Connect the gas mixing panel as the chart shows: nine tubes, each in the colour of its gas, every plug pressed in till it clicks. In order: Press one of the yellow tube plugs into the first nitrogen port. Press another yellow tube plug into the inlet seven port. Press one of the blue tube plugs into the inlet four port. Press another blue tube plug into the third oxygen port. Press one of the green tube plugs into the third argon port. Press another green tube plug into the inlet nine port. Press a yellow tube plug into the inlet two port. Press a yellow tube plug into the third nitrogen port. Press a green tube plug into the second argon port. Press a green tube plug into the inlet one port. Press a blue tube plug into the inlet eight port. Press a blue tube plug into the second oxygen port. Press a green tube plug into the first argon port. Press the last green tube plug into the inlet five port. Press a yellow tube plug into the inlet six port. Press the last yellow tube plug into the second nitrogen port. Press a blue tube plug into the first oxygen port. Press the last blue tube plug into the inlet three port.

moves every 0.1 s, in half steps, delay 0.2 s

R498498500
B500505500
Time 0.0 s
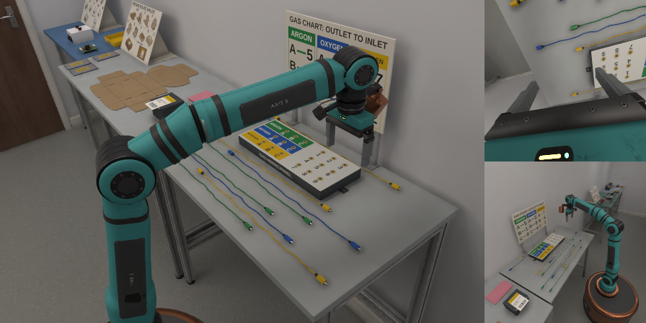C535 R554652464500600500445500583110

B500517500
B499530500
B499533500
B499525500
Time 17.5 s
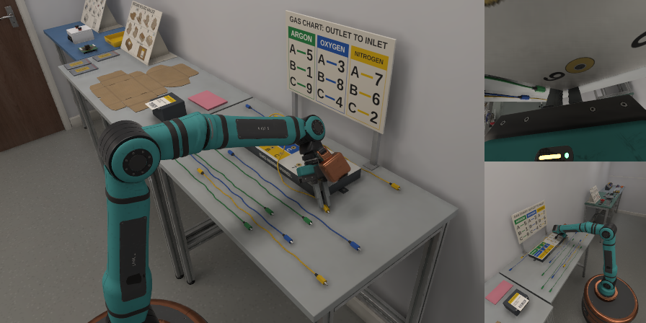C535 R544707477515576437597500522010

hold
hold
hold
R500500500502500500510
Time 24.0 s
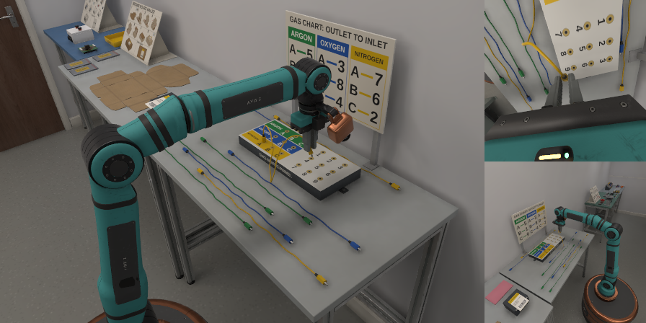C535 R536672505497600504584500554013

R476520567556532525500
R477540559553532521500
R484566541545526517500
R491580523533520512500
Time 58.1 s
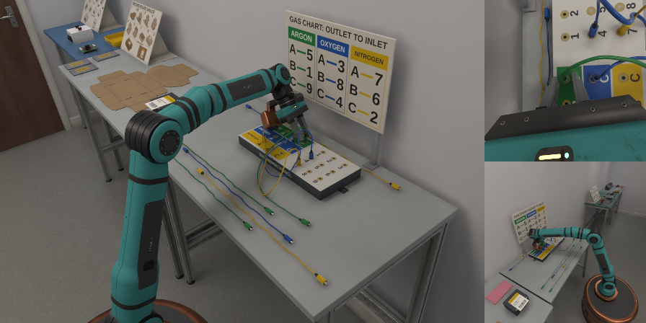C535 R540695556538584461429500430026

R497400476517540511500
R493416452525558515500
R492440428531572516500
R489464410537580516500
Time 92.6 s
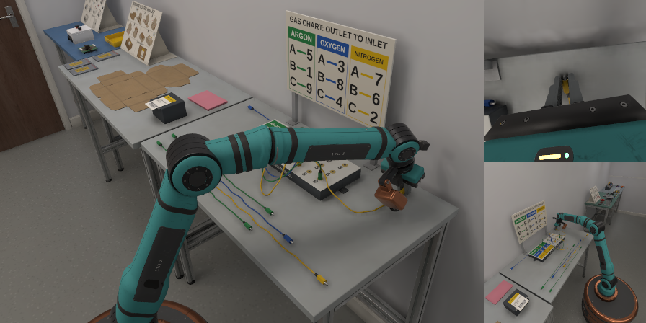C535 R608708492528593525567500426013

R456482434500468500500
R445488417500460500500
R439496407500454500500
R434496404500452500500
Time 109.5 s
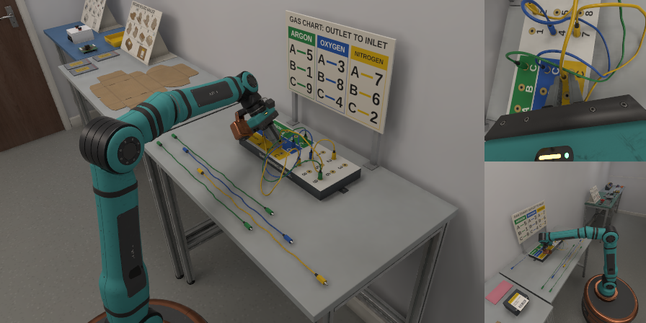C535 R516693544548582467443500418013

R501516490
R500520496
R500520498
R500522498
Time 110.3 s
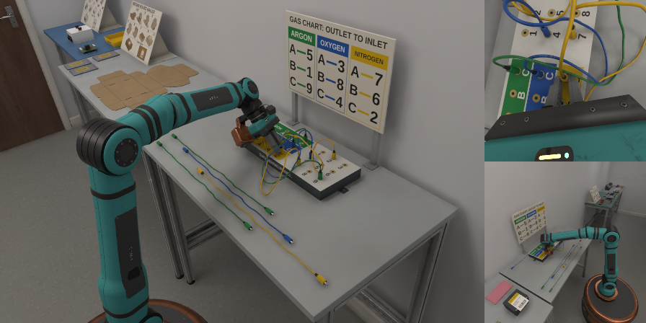C535 R517697541548581467443501418013

R500502498
R500496498
R500494498
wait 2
R500494498500500500513
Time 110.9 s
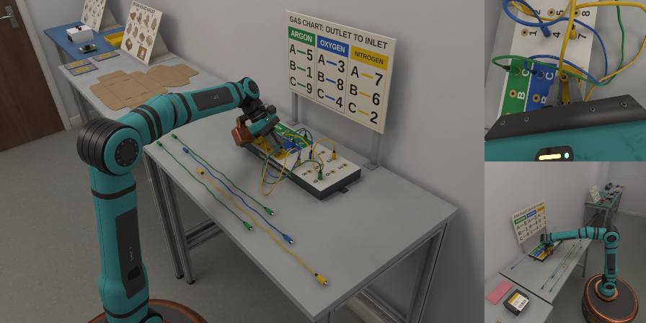C535 R517697541547582467443500418013

hold
hold
hold
R498492498
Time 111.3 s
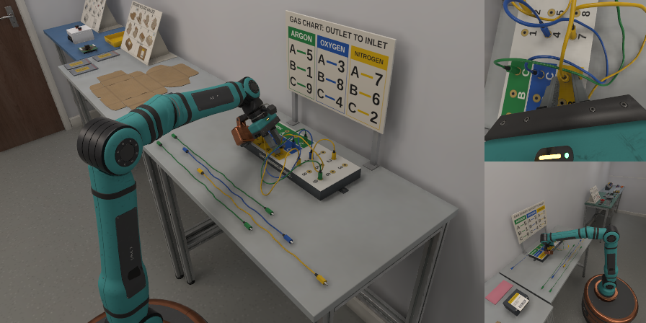C535 R517696541547582467443500418026

R498468498502500502500
R498438498504500504500
R494412500506502508500
R486400503509504514500
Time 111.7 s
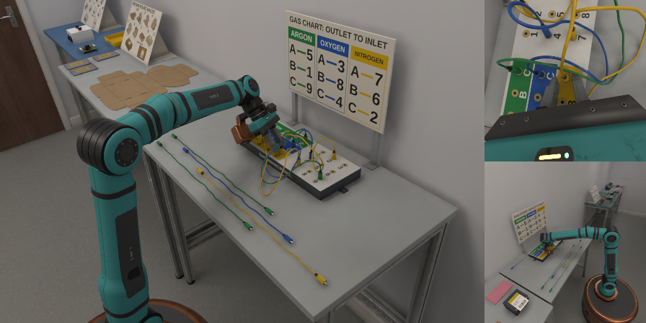C535 R517694541547582467443500418026

R457406520515506521500
R428422536522508529500
R395450552526508535500
R375472563530510538500
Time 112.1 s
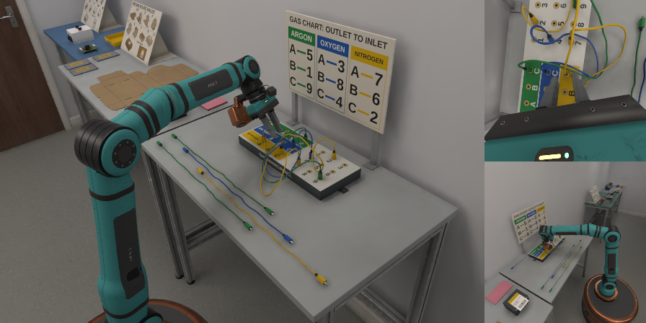C535 R513679543539588472441500419026

R364486568532510542500
R362492570534510542500
R360496572534510542500
R362500572536512542500
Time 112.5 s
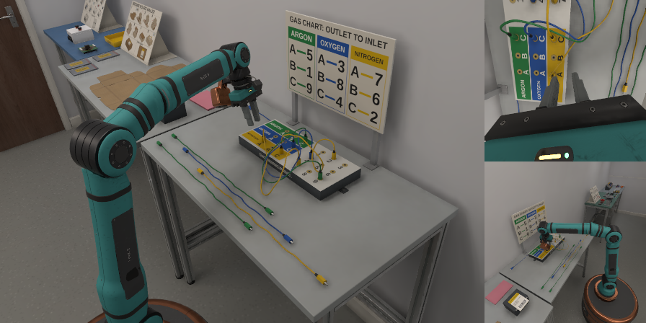C535 R493674554518597486436500423026

R360506572536512542500
R362508570536512542500
R362512568538510540500
R362516570538510540500
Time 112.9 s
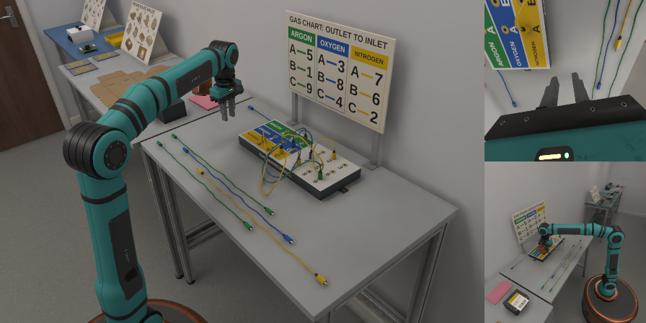C535 R470674566495600505432500427026

R364522568538510538500
R364526570540512538500
R366530568540512538500
R366532568540512538500
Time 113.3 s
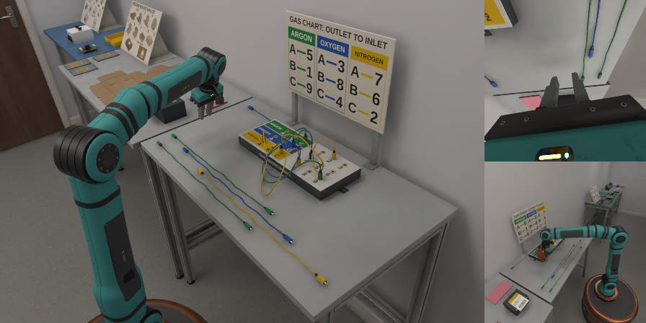C535 R448677578475593527428500431026

R368532566540512536500
R371536563540510534500
R397550550540510532500
R428564536536510528500
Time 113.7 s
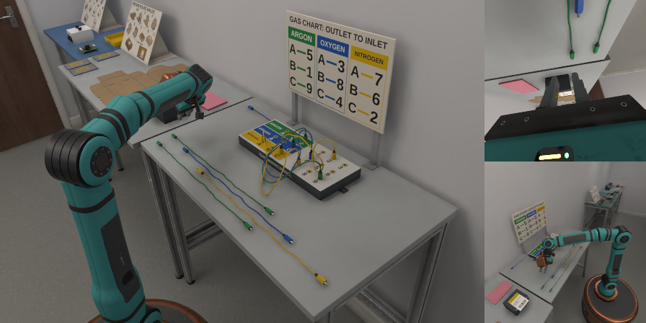C535 R426683590460578548423500436026

R463566518527508522500
R484554505519506515500
R496534498513504509500
R498516496506502504500
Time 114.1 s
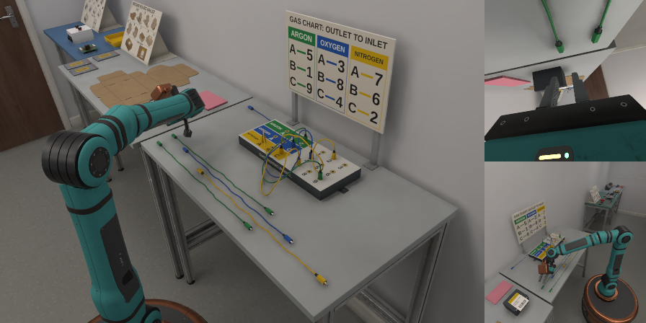C535 R414692597452561563420500440026

hold
hold
hold
hold
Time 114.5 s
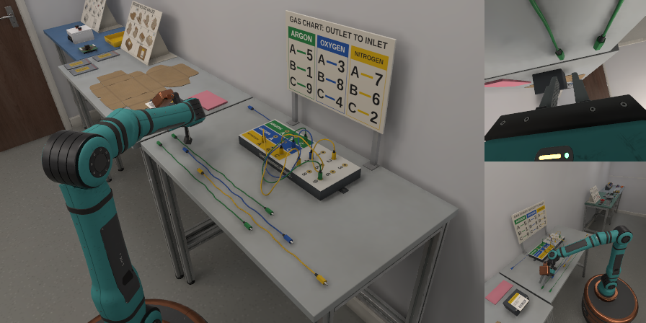C535 R414696597451557566420500441026

hold
hold
R504498496
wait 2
R500498496
hold
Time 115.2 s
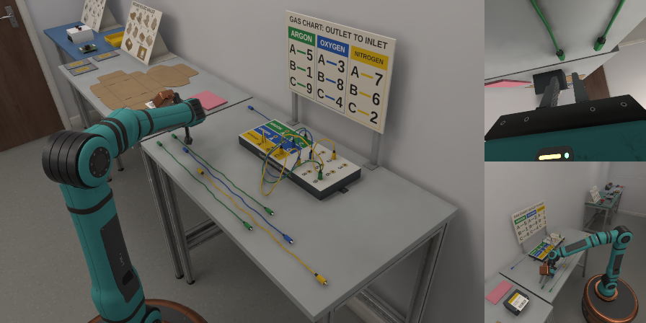C535 R414696596451557566420500441026

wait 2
R500516498
R498534500500498500500
R498548502
R498548502
R498540500
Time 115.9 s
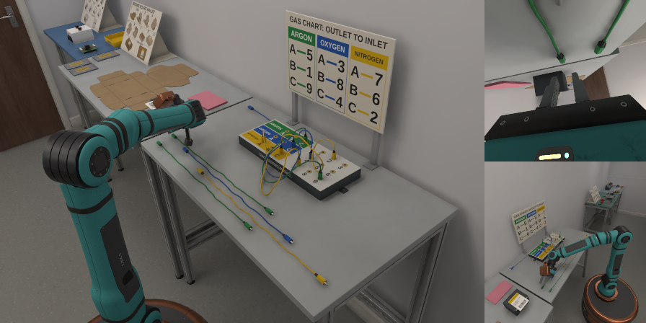C535 R414698596451557566420500440026

R498530498
R500516496
hold
hold
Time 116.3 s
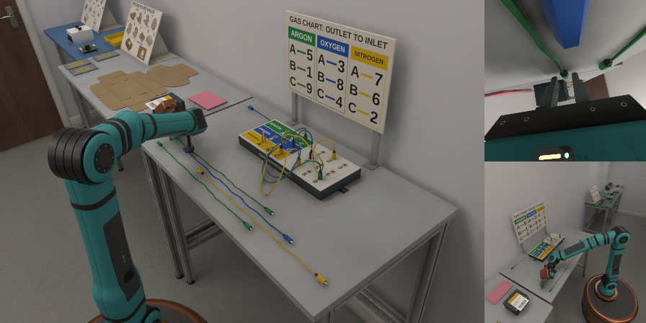C535 R414706597451557565420500440026

R500498498500500500474
hold
hold
hold
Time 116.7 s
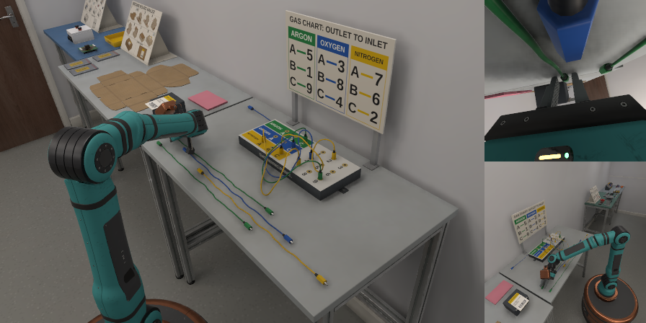C535 R414707597451557565420500440016

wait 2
R498468498498498498500
R500436498494498494500
R510406493489496491500
R527396488483496487500
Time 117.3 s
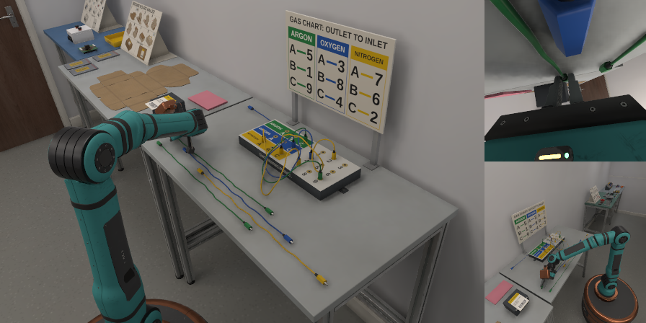C535 R414705597451558565420500439013

R563404480477494481500
R599420474468492474500
R628434467464490470500
R642444462462490466500
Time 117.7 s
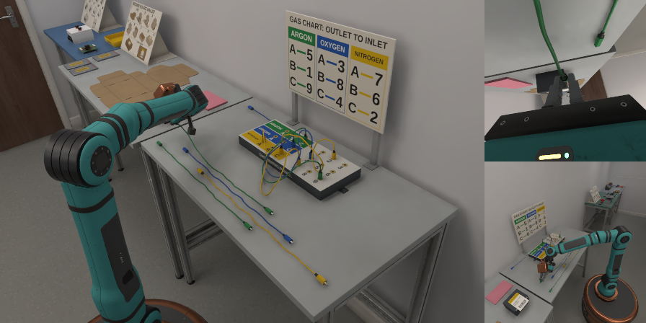C535 R420689595454568557422500437013

R648450460462490464500
R650454459462490464500
R650458459462490462500
R652462459462490462500
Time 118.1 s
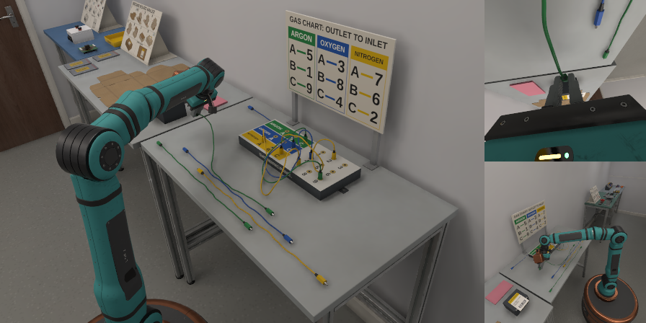C535 R443680589466586538426500433013

R654468457462490462500
R654474457462490460500
R656482457462490460500
R656488457462490458500
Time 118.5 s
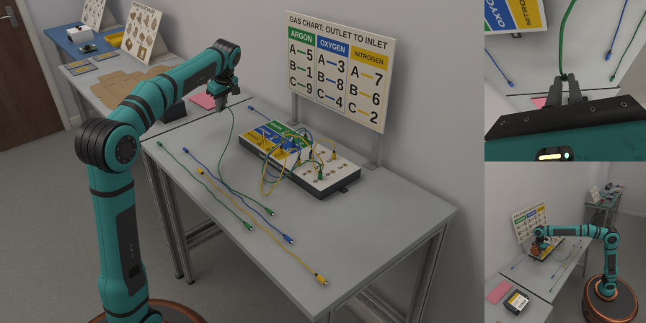C535 R468674583483597517430500428013

R658494457464490458500
R658500457464488458500
R658502457463488456500
R656508459465488456500
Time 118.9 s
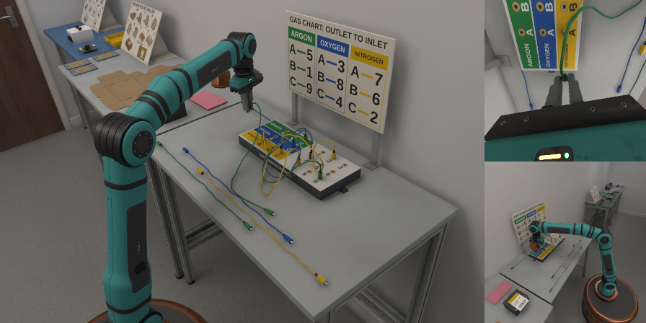C535 R494673576505600496434500425013

R646526460465488456500
R628546465468490458500
R589570475474490465500
R549584485480492473500
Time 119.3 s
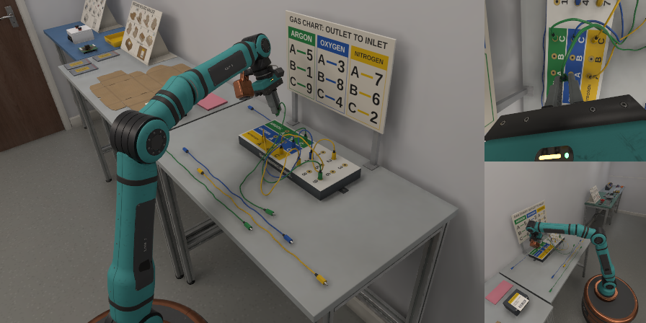C535 R519675569529593478439500420013

R518578493489494483500
R504564496493496488500
R500538498496498494500
R498518498
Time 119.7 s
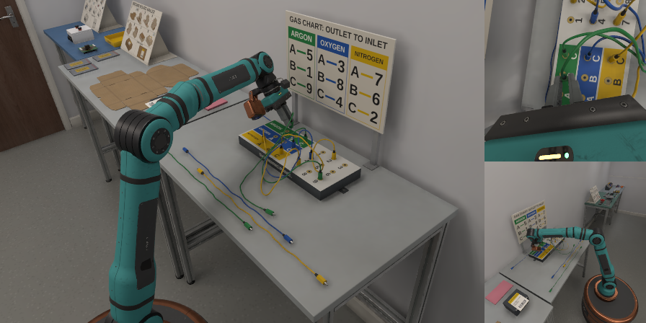C535 R528688567544584469442500418013

hold
hold
hold
R506504498
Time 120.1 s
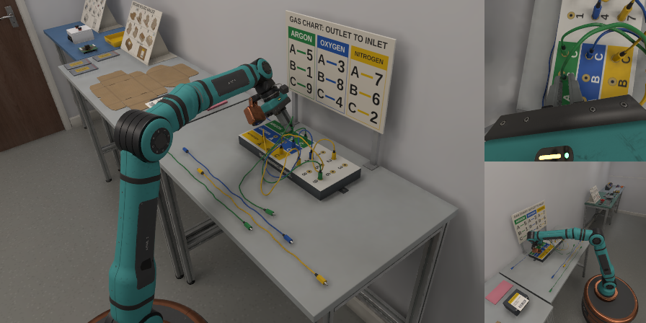C535 R528692567545583468443500418013

R514510497
R522510497
R524506499
R518506499
R510510497
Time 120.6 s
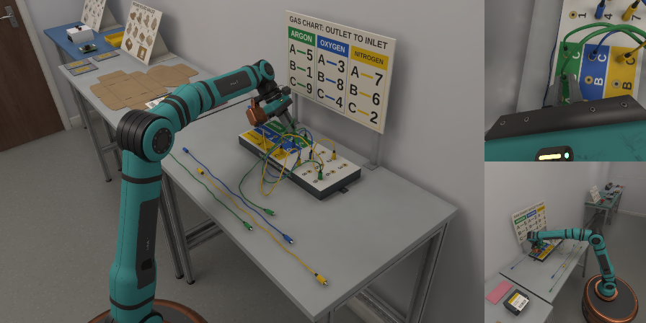C535 R530693567545583468443500418013

R502516498
R500518498
R500522498
R500522498
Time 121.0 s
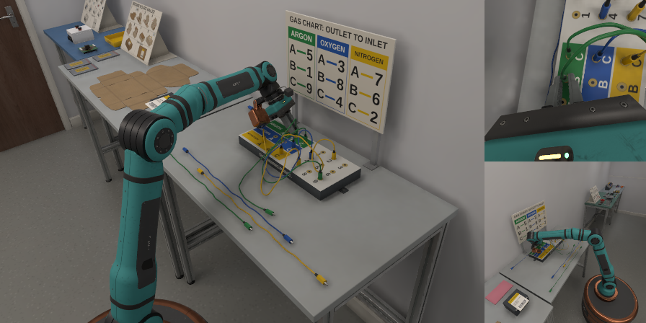C535 R532695567546583468443500418013

R500522498
hold
hold
R500512496502500502500
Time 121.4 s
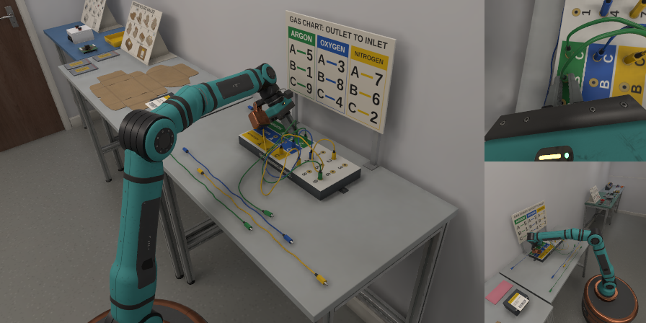C535 R532697567546583468443500418013

hold
R500504498
R500496498
hold
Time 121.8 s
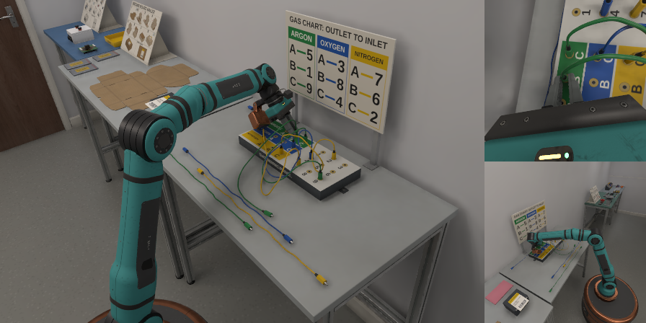C535 R532697567547583468443500418013

hold
R498494498
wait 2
R498494498500500500513
hold
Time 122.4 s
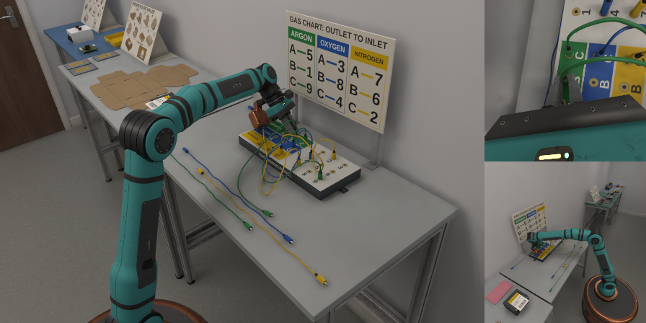C535 R532697567545583468443500418013

hold
hold
R500482498502502502500
R500456498504508504500
